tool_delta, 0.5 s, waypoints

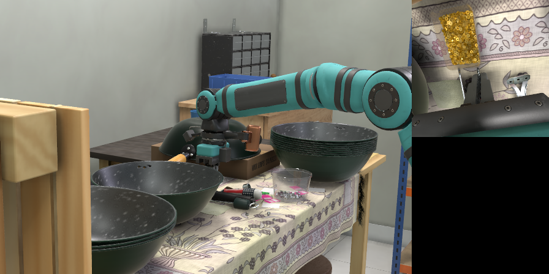R 22 468 1645, -4 100 -8, 42 9 90, 5. Camera 492, 0 20 98, 100 -2 0

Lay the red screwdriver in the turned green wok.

R502492385500500499495
